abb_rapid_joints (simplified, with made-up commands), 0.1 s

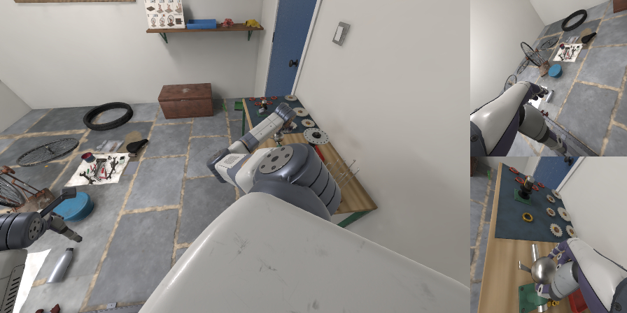R joints 44 18 95 100 -33 -72 -24, 189 -745 104, 0 0 -100, -1 -100 0, 36, tips 16 12 124, 15 83 126, 6 43 66, -10 40 58, -22 39 53. L joints 47 15 -49 91 17 -87 48, 622 50 144, 0 0 -100, -100 0 0, 96, tips 15 12 123, 21 -106 124, 4 -106 125, -13 -107 122, -28 -104 102. Torso joints 773. Base. Head -61 49. Camera 87 -69 662, 32 -58 -75, -88 -48 0
T_ROB_R: MoveAbsJ [43.8,18.2,95.2,99.9,-33.1,-72.1,-23.8], v10, fine, tool0;
T_ROB_R: g_MoveTo 35.9;
T_ROB_R: Set_thumb [15.5,12.1,124.5];
T_ROB_R: Set_index [15.3,82.6,125.6];
T_ROB_R: Set_middle [6.4,43.3,65.9];
T_ROB_R: Set_ring [-9.8,40.0,58.2];
T_ROB_R: Set_little [-21.6,39.2,52.8];
T_ROB_L: MoveAbsJ [47.0,14.8,-49.4,91.4,17.2,-86.9,47.8], v10, fine, tool0;
T_ROB_L: g_MoveTo 96.0;
T_ROB_L: Set_thumb [15.0,12.0,123.1];
T_ROB_L: Set_index [21.1,-105.6,124.2];
T_ROB_L: Set_middle [4.0,-106.2,125.3];
T_ROB_L: Set_ring [-12.6,-106.9,121.5];
T_ROB_L: Set_little [-28.2,-104.4,102.2];
Set_torso [773.5];
Set_base [0.0,0.0,0.0];
Set_head [-61.2,48.7];

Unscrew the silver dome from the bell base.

T_ROB_R: MoveAbsJ [50.3,16.8,94.3,96.3,-54.4,-64.5,2.8], v300, fine, tool0;
T_ROB_R: g_MoveTo 40.8;
T_ROB_R: Set_thumb [15.5,8.6,124.5];
T_ROB_R: Set_index [15.1,85.7,125.6];
T_ROB_R: Set_middle [6.4,43.4,66.6];
T_ROB_R: Set_ring [-9.9,39.9,58.3];
T_ROB_R: Set_little [-21.3,38.8,53.0];
T_ROB_L: MoveAbsJ [47.0,14.7,-49.4,91.4,17.2,-87.0,47.9], v10, fine, tool0;
Set_base [-0.1,-0.1,0.0];
Set_head [-61.1,48.7];
